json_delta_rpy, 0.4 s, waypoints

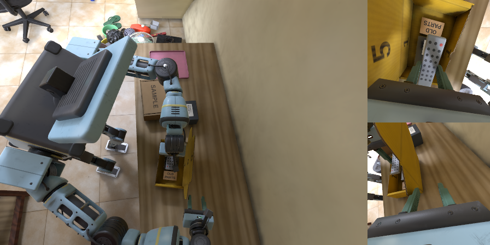R 660 -204 160, -9 73 -68, 99 12 1, 46. L 508 -33 111, 0 1 -100, -99 -14 0, 37. Base. Camera 501 -232 1022, 3 38 -92, 97 22 12

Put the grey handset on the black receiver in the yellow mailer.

{"right": {"position": {"x": -0.1, "y": 0.7, "z": 0.6}}, "left": {"position": {"x": 6.3, "y": -11.2, "z": -0.2}, "rotation": {"roll": -0.3, "pitch": -0.5, "yaw": 0.0}, "grip": 0.31}, "base": {"forward": 0.0, "left": 0.1, "turn_left": 0.0}}
